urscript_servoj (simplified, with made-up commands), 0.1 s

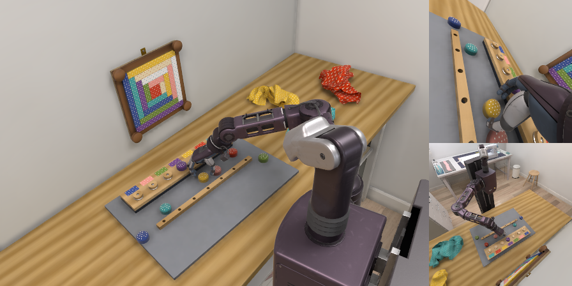R joints 87 65 -98 97 83 -42 7, 540 -267 45, 1 0 -100, 89 45 1, 47, tips 13 9 104, 20 69 105, 6 69 105, -8 33 55, -18 33 50. Torso joints 595. Base. Camera -37 399 881, 47 -62 -63, -83 -55 -9
servoj([1.5130, 1.1397, -1.7139, 1.6865, 1.4431, -0.7267, 0.1247])
rq_move(105)
set_thumb([0.013, 0.009, 0.104])
set_index([0.020, 0.069, 0.105])
set_middle([0.006, 0.069, 0.105])
set_ring([-0.008, 0.033, 0.055])
set_little([-0.018, 0.033, 0.050])
set_torso([0.595])
set_base([0.000, 0.000, 0.0000])

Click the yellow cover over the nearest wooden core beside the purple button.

servoj([1.4805, 1.1315, -1.7202, 1.6751, 1.4227, -0.6920, 0.1308])
rq_move(106)
set_little([-0.017, 0.033, 0.049])
set_base([0.000, 0.000, -0.0001])
